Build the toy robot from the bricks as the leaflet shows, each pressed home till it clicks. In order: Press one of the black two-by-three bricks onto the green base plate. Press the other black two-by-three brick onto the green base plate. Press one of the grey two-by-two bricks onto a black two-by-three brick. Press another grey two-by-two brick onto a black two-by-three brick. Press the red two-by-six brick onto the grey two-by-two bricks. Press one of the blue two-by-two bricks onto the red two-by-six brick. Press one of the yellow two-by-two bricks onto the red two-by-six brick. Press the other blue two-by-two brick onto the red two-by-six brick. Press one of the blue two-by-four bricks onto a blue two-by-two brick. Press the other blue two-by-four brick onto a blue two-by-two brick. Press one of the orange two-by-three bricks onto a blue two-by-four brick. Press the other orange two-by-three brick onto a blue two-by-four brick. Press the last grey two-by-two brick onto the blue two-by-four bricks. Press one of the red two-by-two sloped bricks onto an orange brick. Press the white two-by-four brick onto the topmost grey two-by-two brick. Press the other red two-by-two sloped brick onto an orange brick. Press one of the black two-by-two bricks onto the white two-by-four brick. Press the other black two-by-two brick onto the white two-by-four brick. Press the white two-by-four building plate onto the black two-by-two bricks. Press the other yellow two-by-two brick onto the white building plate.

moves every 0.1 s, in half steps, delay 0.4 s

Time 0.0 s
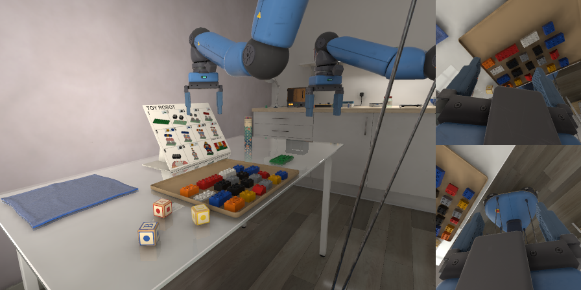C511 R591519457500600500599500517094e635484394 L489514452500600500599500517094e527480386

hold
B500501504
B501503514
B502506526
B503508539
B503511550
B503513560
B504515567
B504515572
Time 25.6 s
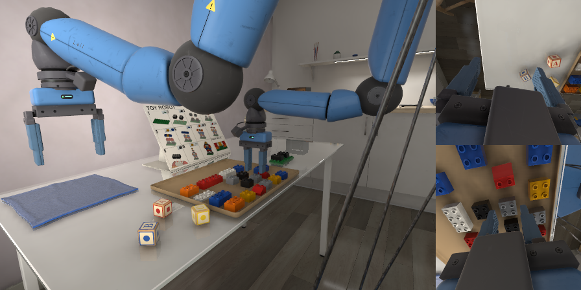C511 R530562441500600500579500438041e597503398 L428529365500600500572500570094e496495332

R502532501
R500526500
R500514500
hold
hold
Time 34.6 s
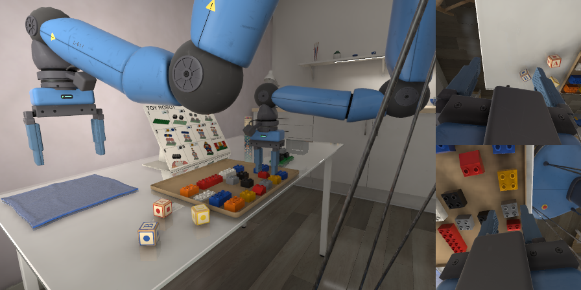C511 R536561427500600501582500443041e607504391 L428529365500600500572500570094e496495332

hold
R498512499500498500500
R499526497
R501528498
R502522501
R500510500
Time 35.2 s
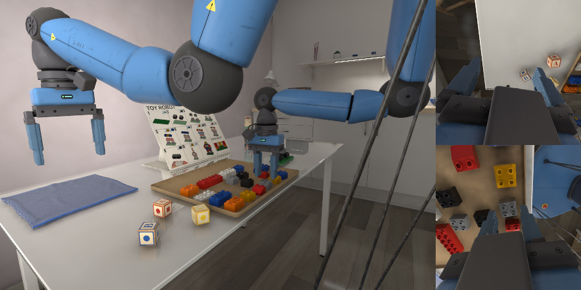C511 R536563426500600500582500443041e607504391 L428529365500600500572500570094e496495332

R500502500
R500500500
hold
R500500500500500500460
hold
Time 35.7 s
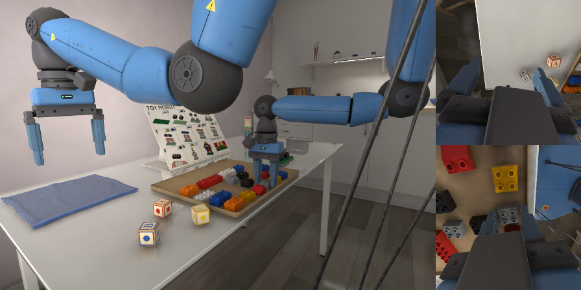C511 R536568426500600500582500443041e607504391 L428529365500600500572500570094e496495332

hold
hold
hold
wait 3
R500480500
R503460504
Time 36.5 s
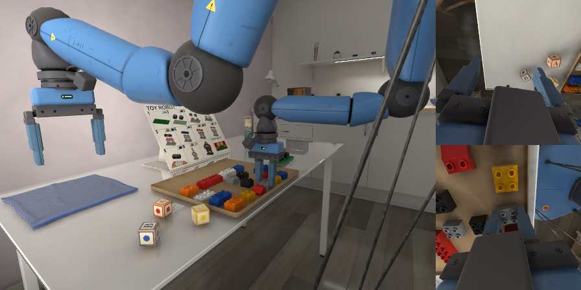C511 R536568426500600500582500443030e607504391 L428529365500600500572500570094e496495332

R510450525
R519452552500502500500
R525466575
R530482591501502498500
R533490599501504498500
R533492599
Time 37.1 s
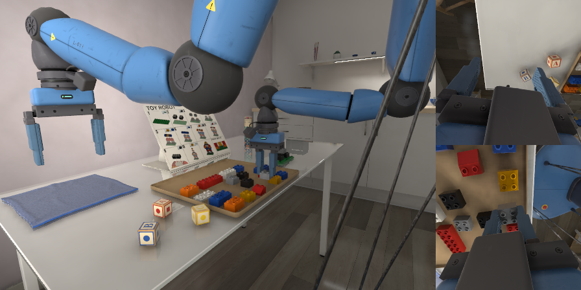C511 R538558432500600500582500443030e607504391 L428529365500600500572500570094e496495332

R533490599
R534490598503504499500
R534492598
R533492599500502500500
R533492599500504500500
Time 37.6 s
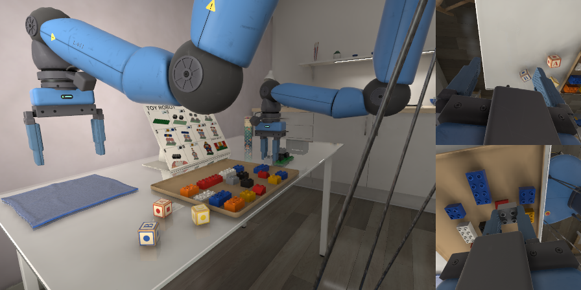C511 R546555455500600499581500441030e602503397 L428529365500600500572500570094e496495332

R533492599
R534492598503502499500
R532494597503502499500
R532498592
R529504584500502500500
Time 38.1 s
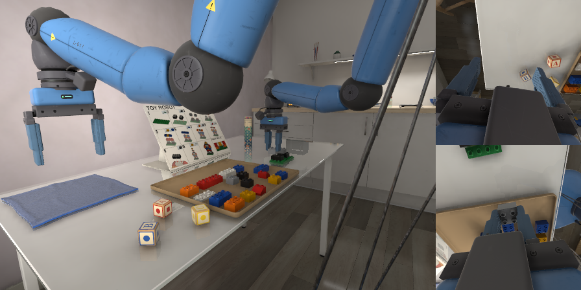C511 R556553485500600499579500438030e594499415 L428529365500600500572500570094e496495332

R520512562
R511518537
R504514515
hold
R501498498
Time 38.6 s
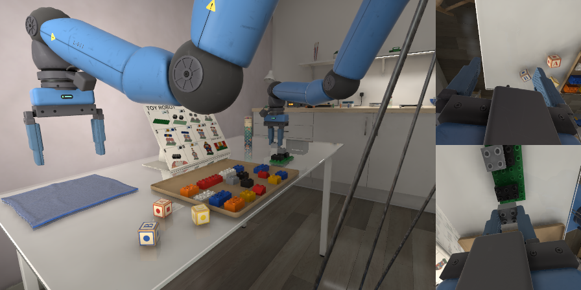C511 R564554508500600499578500437030e592491434 L428529365500600500572500570094e496495332

hold
hold
hold
R500512500
R501524498
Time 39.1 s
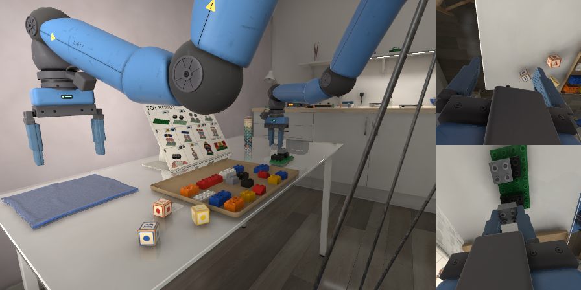C511 R565555510500600500578500437030e592490435 L428529365500600500572500570094e496495332

R501526498
R501522498
R500518500
R500514500
R500510500
R500516500
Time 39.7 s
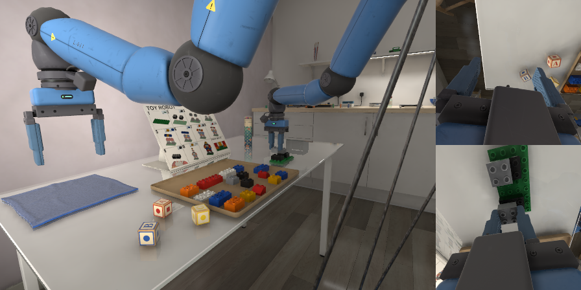C511 R565560510500600500578500437030e592490436 L428529365500600500572500570094e496495332

R501520498
R501518498
R501510498
R501504498
R501502498
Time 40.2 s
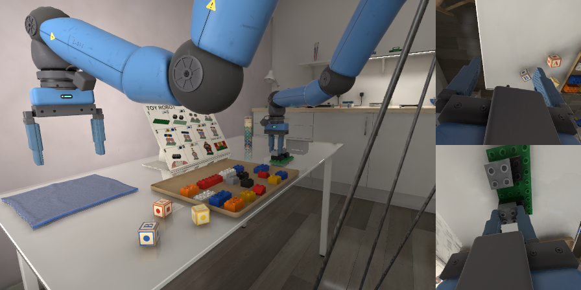C511 R565563510500600500578500437030e591489437 L428529365500600500572500570094e496495332

hold
hold
R500498500
hold
hold
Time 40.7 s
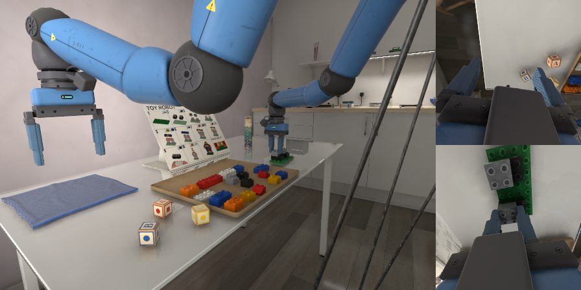C511 R565563510500600500578500437030e591490436 L428530365500600500572500570094e496495332

hold
R501500498500500500511
hold
hold
hold
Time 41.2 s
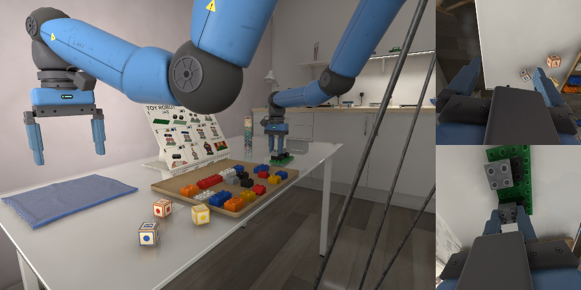C511 R565563510500600500578500437030e591490436 L428529365500600500572500570094e496495332

R500498500
R500484500
R497468496
R478464478
R455468452
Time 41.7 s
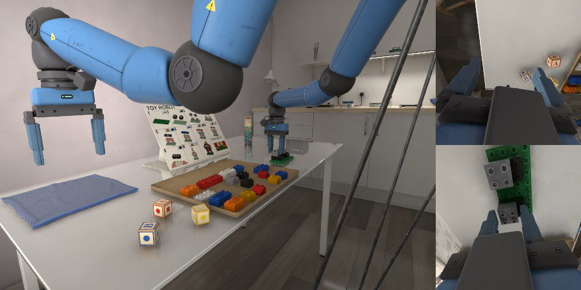C511 R565563510500600500578500437041e591490436 L428529365500600500572500570094e496495332

R437482434
R429494428
R428502425
R428504425
R428504425
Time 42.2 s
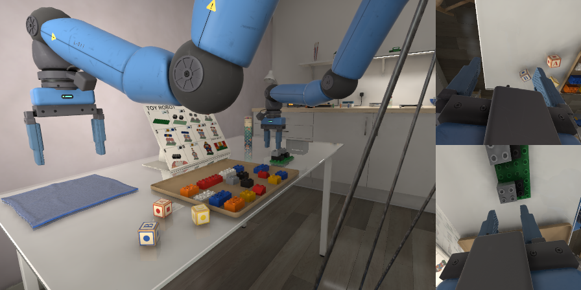C511 R556555501500600500578500437041e590493429 L428529365500600500572500570094e496495332

R428502425
R428502425
R426502425500502500500
R426502425
R428502425
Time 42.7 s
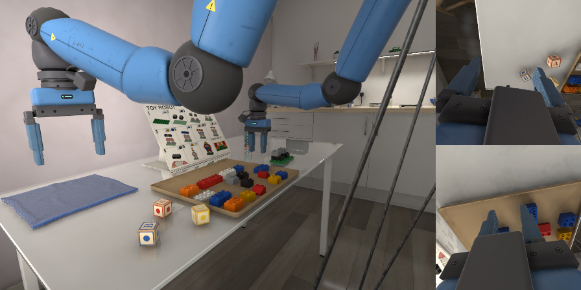C511 R538556483500600500578500437041e587496420 L428529365500600500572500570094e496495332

R428502425
R428502425
R427502427
R427502427
R431506429
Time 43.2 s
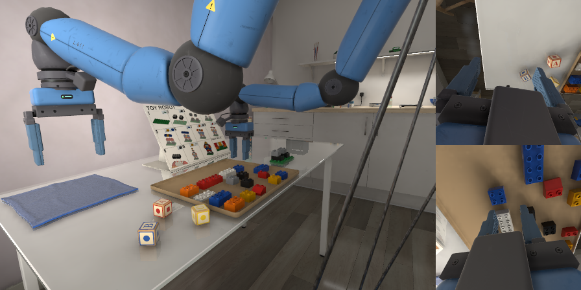C511 R515557460501600500577500436041e579496412 L428529365500600500572500570094e496495332

R435512434
R453520451
R474526471
R488520487
hold
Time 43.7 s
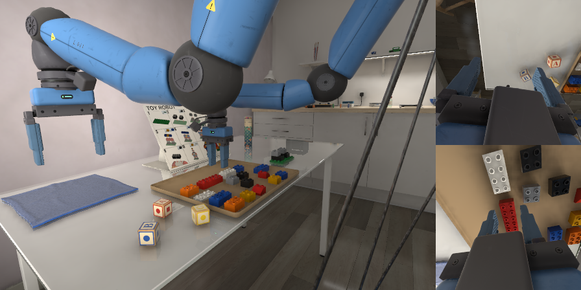C511 R498558442501600500577500436041e571494409 L428529365500600500572500570094e496495332

R500500500
hold
hold
R500514500
R500530500
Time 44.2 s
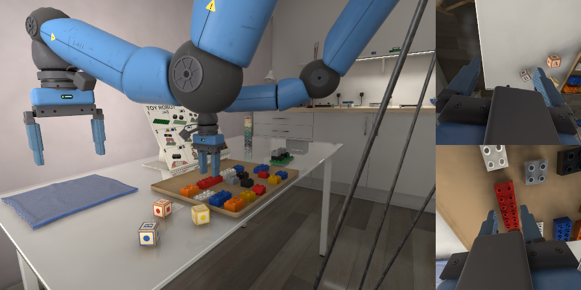C511 R492562437500600500577500436041e565491407 L428529365500600500572500570094e496495332

R500532500
R502526501
R503514499
hold
hold
R500500500500500500460
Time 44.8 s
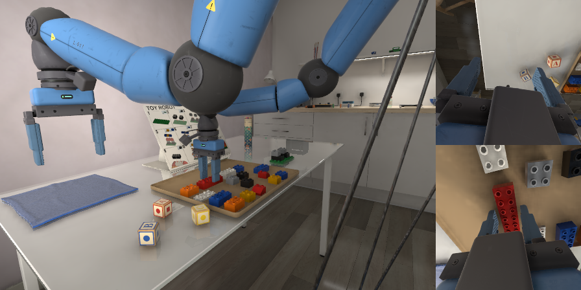C511 R492568437500600500577500436041e564491408 L428529365500600500572500570094e496495332

hold
hold
hold
hold
hold
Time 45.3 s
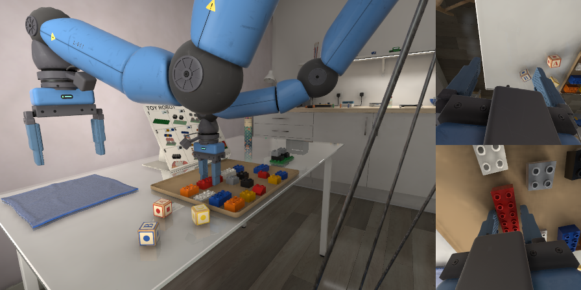C511 R492569436500600500577500436041e564491408 L428529365500600500572500570094e496495332

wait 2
R500480500
R503460504
R520450519
R539450538
R556466557
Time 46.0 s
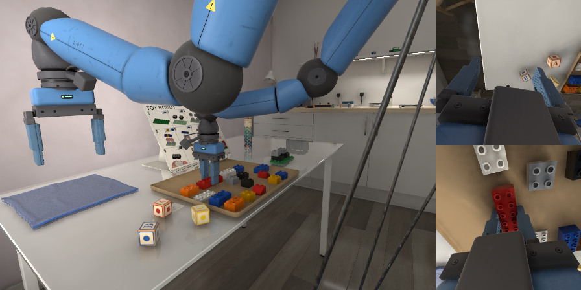C511 R492568437500600500577500436030e565491408 L428529365500600500572500570094e496495332

R566482569
R572490575
R572492575
R572492575
R572492575
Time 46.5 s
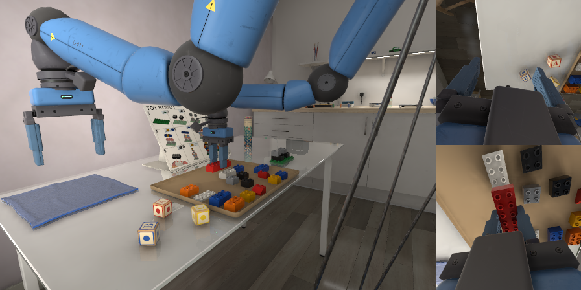C511 R502558446500600500577500436030e571494409 L428529365500600500572500570094e496495332

R570490574
R570490574
R572492575
R570492574
R570490574500498500500
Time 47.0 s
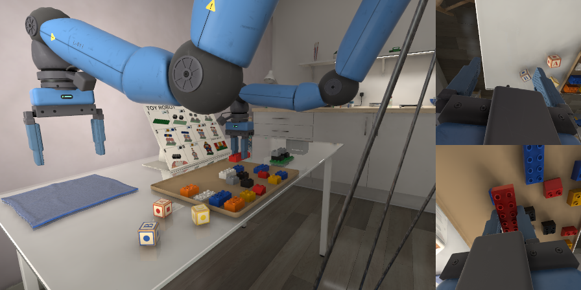C511 R521556467500600500577500436030e581497413 L428529365500600500572500570094e496495332

R570490574
R573492573
R571492572
R570490574
R570490574
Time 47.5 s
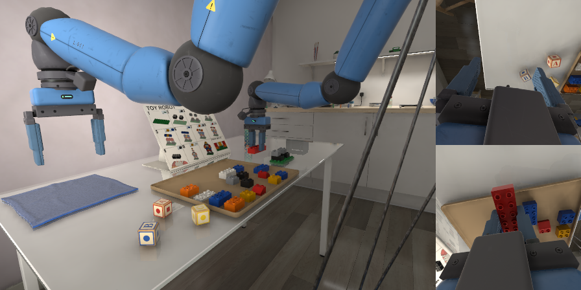C511 R543553489500600499578500437030e587495423 L428529365500600500572500570094e496495332

R568494570
R561500562
R545508548
R529514528
R513510513
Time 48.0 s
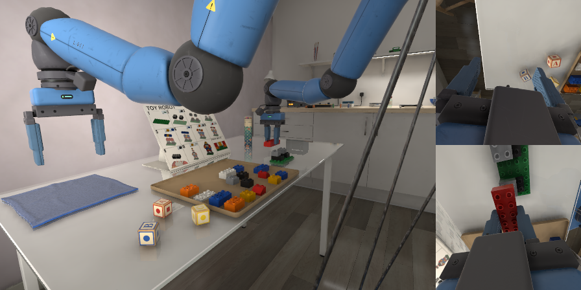C511 R561551507500600499578500437030e590492432 L428529365500600500572500570094e496495332

hold
hold
hold
hold
hold
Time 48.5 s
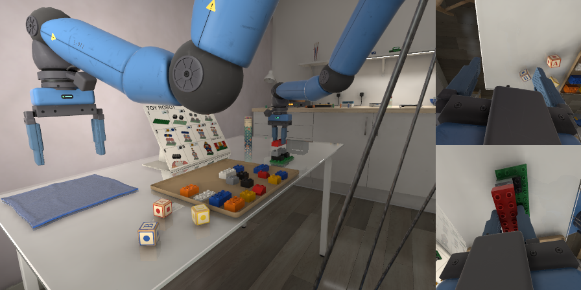C511 R570553517500600500578500437030e593487440 L428529365500600500572500570094e496495332

R501510498
R499520497
R499520497
R500514500
R500512500
R500512500
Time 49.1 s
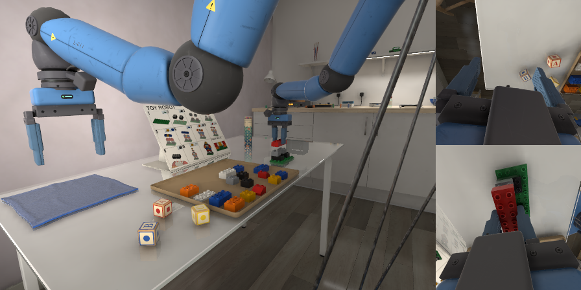C511 R570554516500600500578500437030e593488440 L428529365500600500572500570094e496495332

R500514500
R501520498
R501526498500500500500
R501530498
R501520498
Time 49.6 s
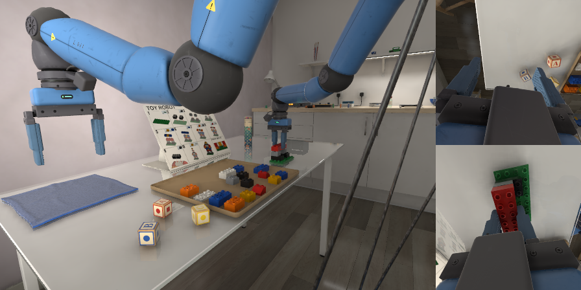C511 R570558516500600500578500437030e593487441 L428529365500600500572500570094e496495332

R501504498
R501502498
hold
hold
R501498498500500500500
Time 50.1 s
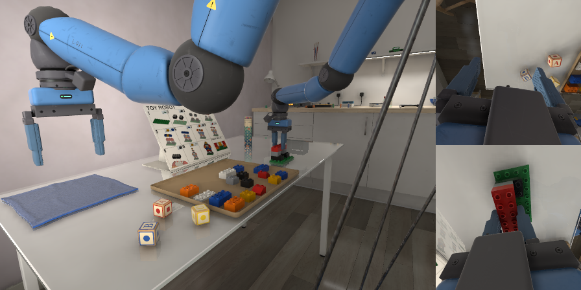C511 R570559516500600501578500437030e593487441 L428529365500600500572500570094e496495332

hold
hold
hold
hold
R500498500500500500511
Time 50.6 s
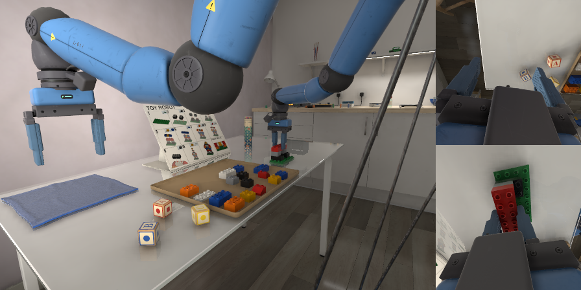C511 R570559516500600501578500437030e593488440 L428529365500600500572500570094e496495332

hold
hold
hold
hold
R499488497
R499472497
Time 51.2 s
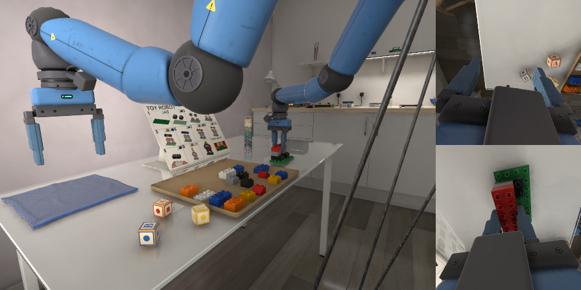C511 R570559516500600500578500437040e593487441 L428529365500600500572500570094e496495332

R482464482
R456464458
R436472441
R427486432
R423498430
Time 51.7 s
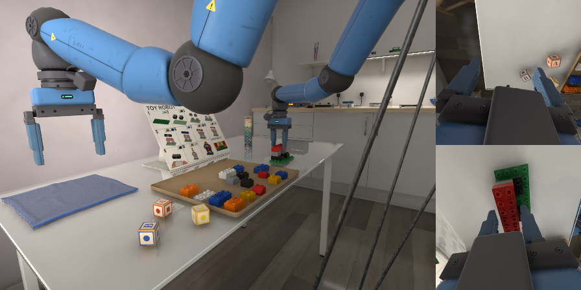C511 R569556516500600501578500437041e593488440 L428529365500600500572500570094e496495332

R422506429
R422510429
R424514428
R423516430
R423518430
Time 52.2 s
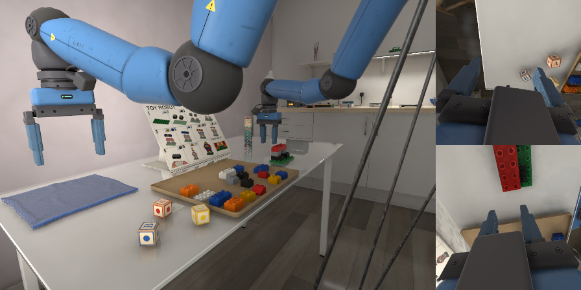C511 R553550501501600501578500437041e588493429 L428529365500600500572500570094e496495332

R427522432
R431526436
R446530452
R468532470
R487524487
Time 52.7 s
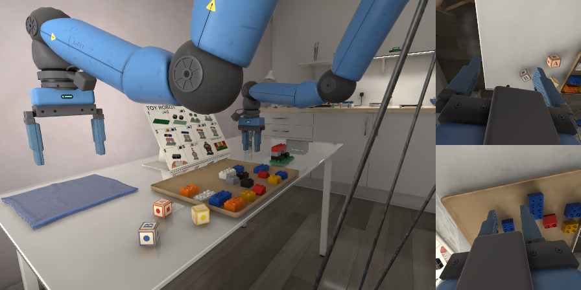C511 R529555479501600501578500437041e582495419 L428529365500600500572500570094e496495332

R496510496
R500502500499500502500
hold
hold
R500502500
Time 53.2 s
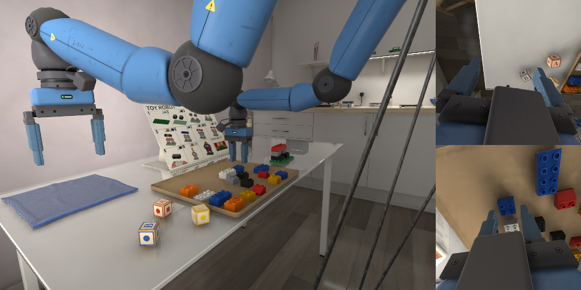C511 R519562470501600501578500437041e578495417 L428529365500600500572500570094e496495332

R501514503
R499528506
R500530504
R502524501
R500514500
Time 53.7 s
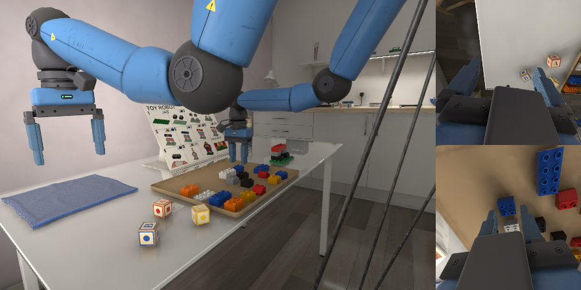C511 R519563470500600500578500437041e578495417 L428529365500600500572500570094e496495332

hold
hold
hold
R501500498500498500460
hold
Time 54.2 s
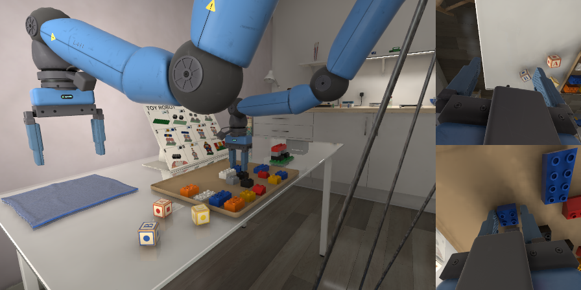C511 R519569471500600500578500437041e577494419 L428529365500600500572500570094e496495332

R500500500500500500500
hold
hold
hold
hold
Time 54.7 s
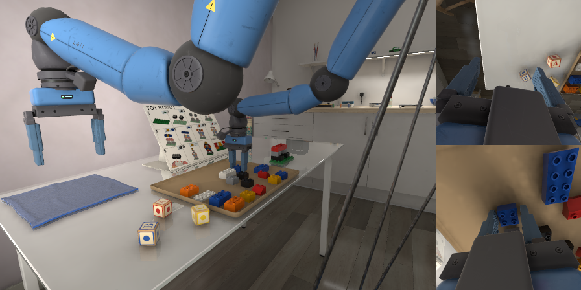C511 R519569471500600500578500438041e577494418 L428529365500600500572500570094e496495332

hold
R500480500
R504460502
R519446516
R538442535
R557452551
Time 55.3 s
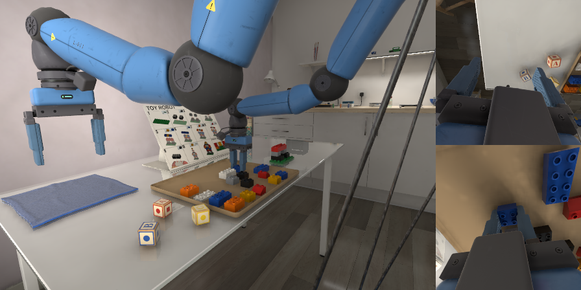C511 R519568471500600500578500437030e577494418 L428529365500600500572500570094e496495332

R569468562
R573474568
R572474570
R573476568
R574478567
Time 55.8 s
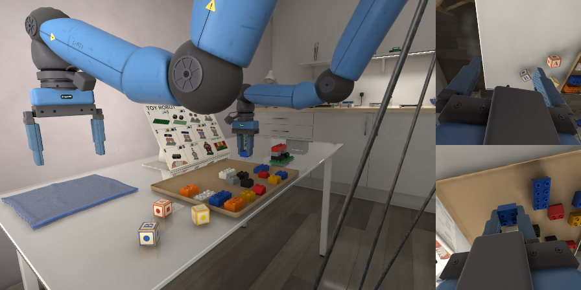C511 R530555481500600500578500437030e583495420 L428529365500600500572500570094e496495332

R573480568
R575484569
R575486569
R575488569
R572492566
